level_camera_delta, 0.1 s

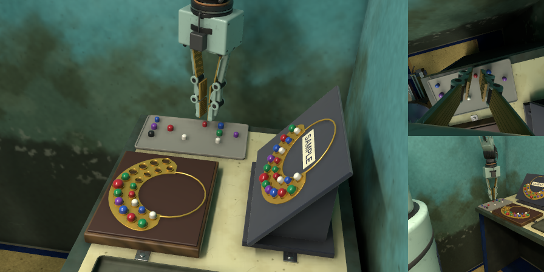R 26 589 1005, 0 100 0, 86 0 -52, 19. Camera 639, 2 55 83, 100 -3 0

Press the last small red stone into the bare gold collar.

R500513500500500500500
